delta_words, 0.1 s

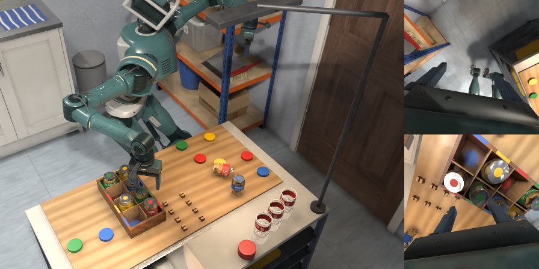R -163 1160 1009, 1 100 0, -99 1 17, 72. L 264 1039 1811, 0 100 0, -19 0 -98, 110. Base. Camera 1292, 2 67 75, 100 -4 0

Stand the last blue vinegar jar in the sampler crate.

R right 57 up 8 away 13 tipaway 0 L right 0 B500500500
